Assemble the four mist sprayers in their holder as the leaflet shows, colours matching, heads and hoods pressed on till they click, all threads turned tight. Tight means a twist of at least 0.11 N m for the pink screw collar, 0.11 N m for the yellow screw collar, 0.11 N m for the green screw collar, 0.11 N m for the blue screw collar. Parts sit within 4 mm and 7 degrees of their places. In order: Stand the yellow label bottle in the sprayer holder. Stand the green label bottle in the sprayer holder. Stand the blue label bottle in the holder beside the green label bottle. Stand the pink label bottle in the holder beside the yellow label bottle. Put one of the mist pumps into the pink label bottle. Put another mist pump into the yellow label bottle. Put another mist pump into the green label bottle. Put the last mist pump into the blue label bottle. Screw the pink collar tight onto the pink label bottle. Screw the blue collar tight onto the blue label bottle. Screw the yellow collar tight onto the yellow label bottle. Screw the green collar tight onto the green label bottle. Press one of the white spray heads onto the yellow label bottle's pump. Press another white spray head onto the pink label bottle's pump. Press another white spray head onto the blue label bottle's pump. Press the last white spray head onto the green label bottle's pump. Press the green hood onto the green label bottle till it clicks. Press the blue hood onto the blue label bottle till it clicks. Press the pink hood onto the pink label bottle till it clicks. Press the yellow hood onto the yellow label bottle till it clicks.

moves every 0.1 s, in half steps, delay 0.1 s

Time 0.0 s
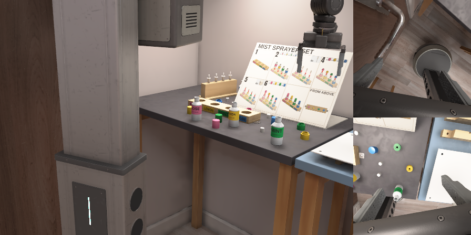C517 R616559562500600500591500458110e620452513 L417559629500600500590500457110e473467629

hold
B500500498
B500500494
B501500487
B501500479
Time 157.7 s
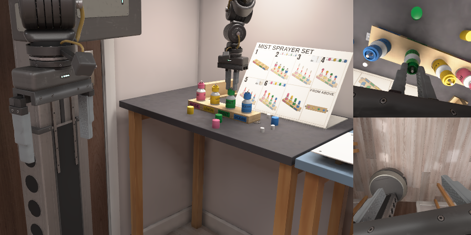C517 R456559393500600500449500414110e407452393 L556587625500600500429500570020e565478580

L500508500500624500500
L502508501500624500500
L500508500500624500500
L500510500500624500500e501522490
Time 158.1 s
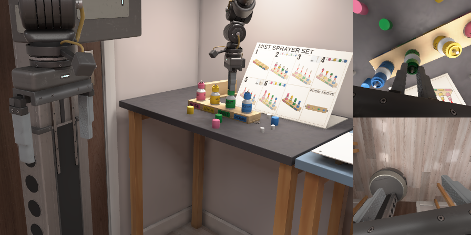C517 R456559393500600500449500414110e407453394 L556587625500600500501500600020e565482577

L500512500500622500500
L502514501500622500500
L502518501500622500500
L502522501500622500500
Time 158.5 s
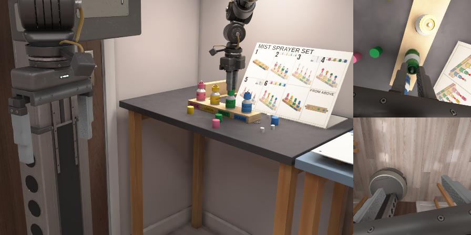C517 R456559393500600500449500414110e407452393 L555587625500600501573500568020e564485575

L502524501499622502500
L500526503499620502500e498534493
L502526501499610502500e497532497
L502526501500598500500e497528495
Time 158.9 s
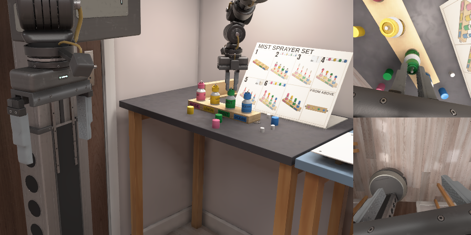C517 R456559392500600500449500414110e407452394 L555588625500600500600500497020e564490573

L503526503500584500500e497528495
L503526503500564500500e497528495
L503526503499538502500
hold
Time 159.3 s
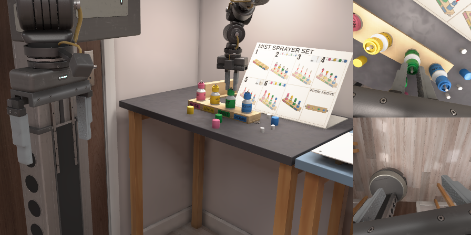C517 R456559392500600500449500414110e407452393 L555588625501600501587500450020e563492572

hold
hold
L503512503
L503502503499502502515
L503500503
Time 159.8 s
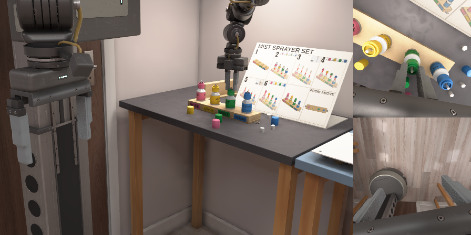C517 R456559393500600500449500414110e407452394 L555588625500600500585500447020e563492572

L502500501500500500500
hold
L497496497
L500478500
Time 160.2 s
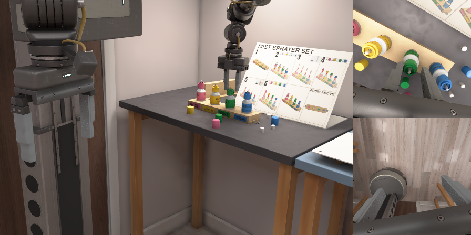C517 R457559393500600500449500414110e407452394 L556588625500600500585500447035e563492572

L506458500
L528456495
L554466488500502500494
L589496481
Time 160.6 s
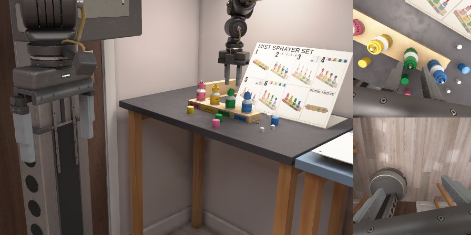C517 R457559393500600500449500414110e407452394 L557582625500600500585500447035e563487571

L613526475
L623556472e502530507
L618574474e503542518
L598590480e502556528
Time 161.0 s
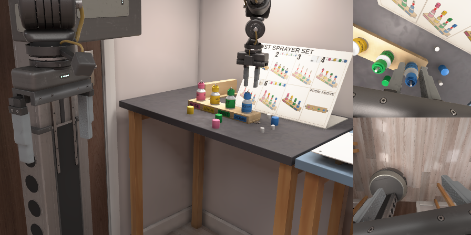C517 R456559393500600500449500414110e407452394 L577584620499600500584501446029e563487569

L574600484e502570535
L542588491500502497500e500562531
L521568494
L506536500
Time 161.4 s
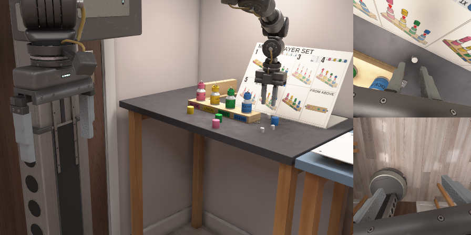C517 R457559393500600500449500414110e407452394 L592602617499600500584501446029e563499575

hold
L499502502
hold
L500502500
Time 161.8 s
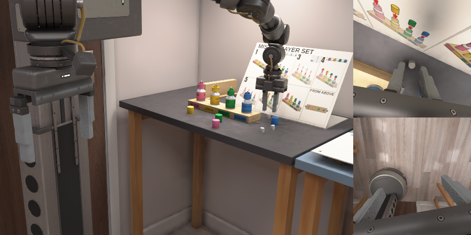C517 R457559393500600500449500414110e407452394 L593606617500600500584500445029e563502576

L500508500
L500522500
L500530500
L500532500
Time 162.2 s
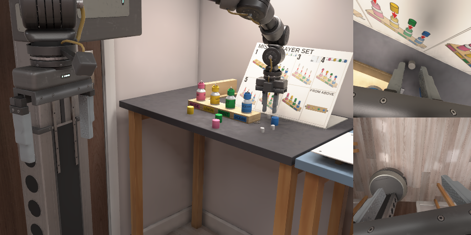C517 R457559393500600500449500414110e407452394 L593608617500600500584500445029e563503577

L500524500500500500471
hold
L500504500
hold
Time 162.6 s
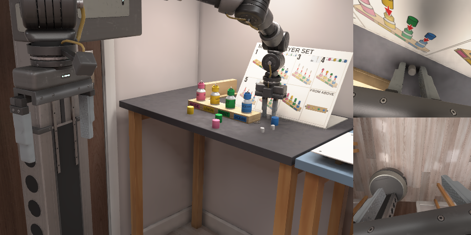C517 R457559393500600500449500414110e407452394 L593613617500600500584500445019e562507578

hold
hold
L499488502
L497470500
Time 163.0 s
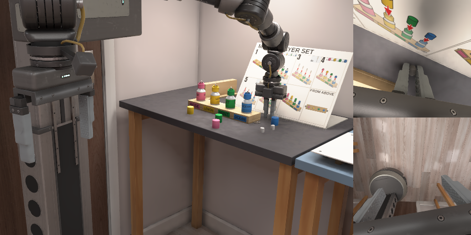C517 R457559393500600500449500414110e407452394 L593613617500600500584500445013e562507578

L486444504
L467420514
L441410526e505436478
L419414537
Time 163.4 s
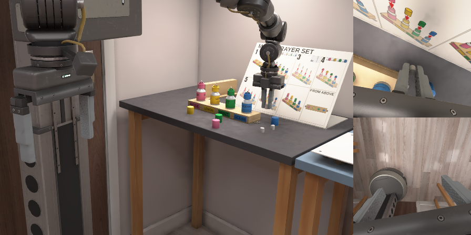C517 R457559393500600500449500414110e407452394 L589601619501600500584500445013e563501574

L402426545
L393440549
L387450551e508474525
L385456552e513456550
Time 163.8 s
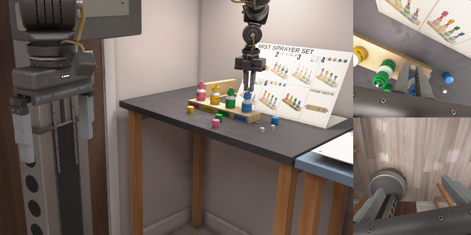C517 R457559393500600500449500414110e407452393 L570587627501600500584499445013e563492573

L385462552e514454567
L388468549
L404478542
L432494531
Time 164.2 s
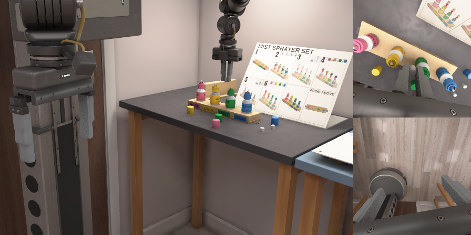C517 R456559393500600500449500414110e407452394 L549580637501600500584500445013e566484584

L459504521
L481504507
hold
hold
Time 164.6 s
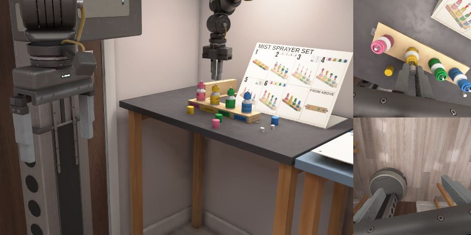C517 R457559393500600500449500414110e407452394 L542580640500600500584500445013e566486591

L500500500
L500502503
L499512502
L499522502
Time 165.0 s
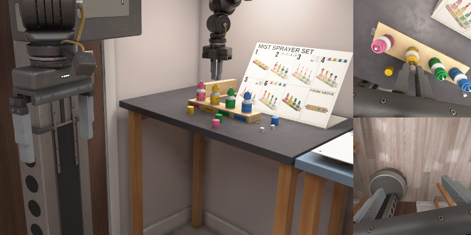C517 R456559393500600500449500414110e407452394 L542580640500600500584500445013e566486591

L498526499500498500500
L500522500
L500514500
hold
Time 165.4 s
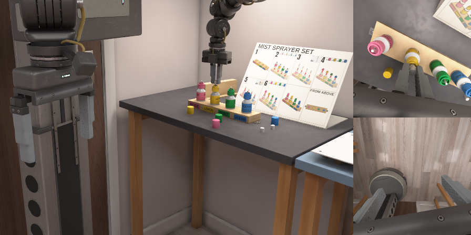C517 R457559393500600500449500414110e407452394 L541584640500600500584500446013e566489591

hold
hold
L502514501
L500522500
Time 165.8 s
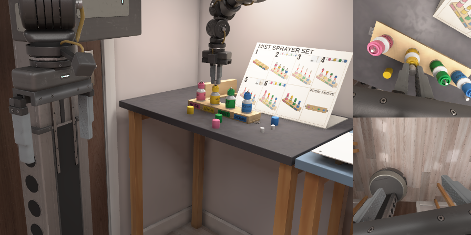C517 R456559393500600500449500414110e407452394 L541584640500600500584500446013e566490591

L500522500
hold
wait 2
L502508501
L502502501499500502516
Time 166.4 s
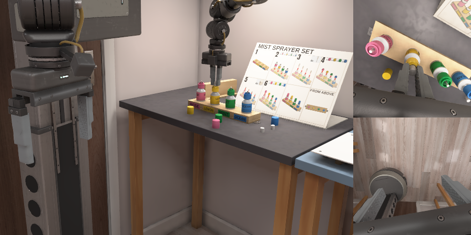C517 R456559393500600500449500414110e407452393 L541586640500600501584500446013e566491591

L502500501
hold
hold
L498494499
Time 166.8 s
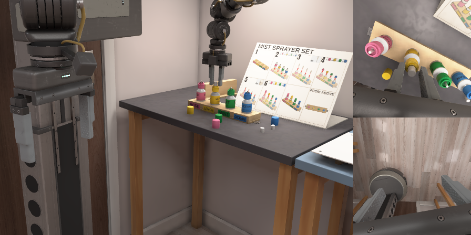C517 R457559393500600500449500414110e407452394 L542586640500600500584500446029e566491591

L498476499
L500458500
L502454507e501444508
L506462515500502500500e500446518
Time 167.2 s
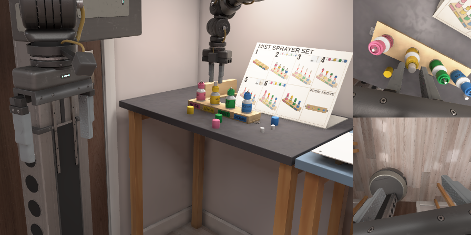C517 R457559393500600500449500414110e407452394 L541582640500600500584500446029e566488591

L516490537500504500500
L528520563500506500500
L539550588500508500500
L546566604500508500500
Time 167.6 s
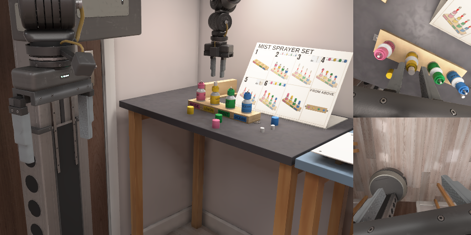C517 R456559393500600500449500414110e407452393 L544579646500600500583500444029e566483597

L549576609500510500500
L546578610501510498500
L544578603501510498500
L540574592501510498500
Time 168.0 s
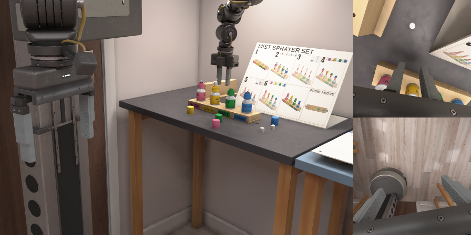C517 R457559393500600500449500414110e407452393 L553593666499600500579501439029e564494614

L530562567
L521548544500504497500e476528548
L512528520e486514530
hold
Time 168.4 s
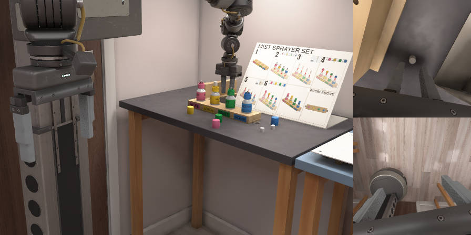C517 R457559393500600500449500414110e407452394 L559605680499600500576500435029e558503629

hold
L498500499
hold
hold
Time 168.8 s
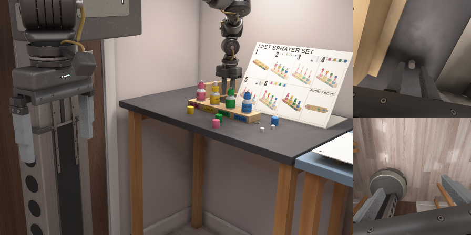C517 R456559393500600500449500414110e407452393 L560606681500600500576500435029e557504630

hold
L498500499
hold
L498500499
